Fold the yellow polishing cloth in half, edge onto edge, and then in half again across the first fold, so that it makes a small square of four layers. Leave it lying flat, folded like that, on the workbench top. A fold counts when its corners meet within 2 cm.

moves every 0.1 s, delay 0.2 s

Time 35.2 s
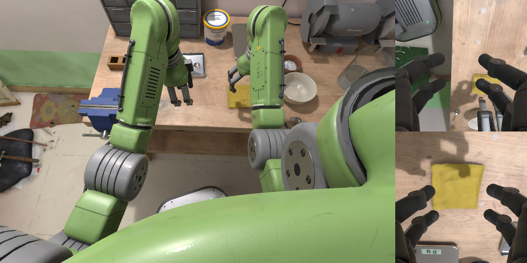C568 R543654357500600500400500492063t519461647i518539646m482539646r482461646e543614283 L490634335517599500499500600040t518529647i518472647m482472647r482528647e460604268

hold
hold
hold
hold
hold
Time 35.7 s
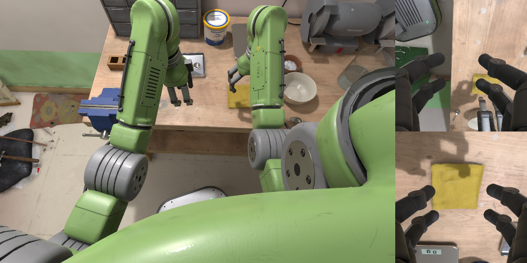C568 R543654357499600500400499492063t519461647i518539646m482539646r482461646e543614283 L490634335517599500499500600040t518529647i518472647m482472647r482528647e460604268

done
